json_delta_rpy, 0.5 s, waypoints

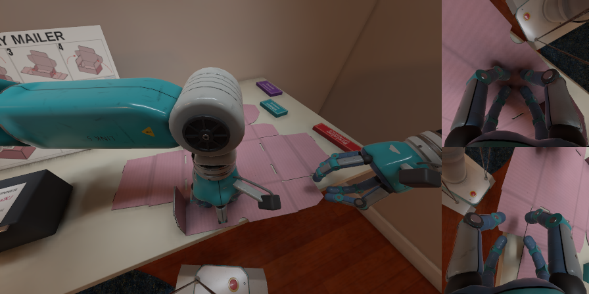R 326 -229 39, 6 66 -75, 99 -11 -1, 41, tips 0 -27 123, 27 0 123, 0 27 123, -27 0 123. L 295 -10 15, 0 0 -100, -97 -23 0, 24, tips 0 18 123, 19 0 123, 0 -19 123, -19 0 123. Base. Head 2 46. Camera 165 -29 312, 69 5 -72, 4 -100 -3

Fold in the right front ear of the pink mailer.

{"right": {"position": {"x": -2.4, "y": 7.0, "z": -18.9}, "rotation": {"roll": 0.0, "pitch": 0.0, "yaw": 0.1}, "thumb": {"thumb_x": 0.0, "thumb_y": -0.7, "thumb_z": 0.3}, "index": {"index_x": 0.5, "index_y": 0.0, "index_z": 0.3}, "middle": {"middle_x": 0.0, "middle_y": 0.8, "middle_z": 0.2}, "ring": {"ring_x": -0.8, "ring_y": 0.0, "ring_z": 0.1}}, "left": {"position": {"x": 1.1, "y": 0.2, "z": -11.8}, "rotation": {"roll": 0.1, "pitch": 0.1, "yaw": 0.3}, "grip": 0.23, "thumb": {"thumb_x": 0.0, "thumb_y": 2.1, "thumb_z": 1.8}, "index": {"index_x": 2.1, "index_y": 0.0, "index_z": 1.9}, "middle": {"middle_x": 0.0, "middle_y": -2.0, "middle_z": 1.9}, "ring": {"ring_x": -0.6, "ring_y": 0.0, "ring_z": 1.5}}, "base": {"forward": 0.3, "left": 0.1, "turn_left": 0.0}}
